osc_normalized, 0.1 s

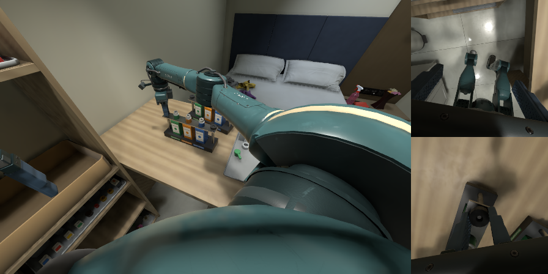R 640 -330 143, -1 1 -100, 80 -60 -1, 28. L 334 112 331, 0 0 -100, 0 -100 0, 110. Base. Head -45 45. Camera 87 -58 545, 50 -50 -71, -71 -71 0

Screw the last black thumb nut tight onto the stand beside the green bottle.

[0.000, 0.000, 0.000, -0.006, 0.003, -0.222, 0.66, 0.000, 0.000, 0.000, 0.000, 0.000, 0.000, -1.00, 0.000, 0.000, 0.000, 0.000, 0.000]
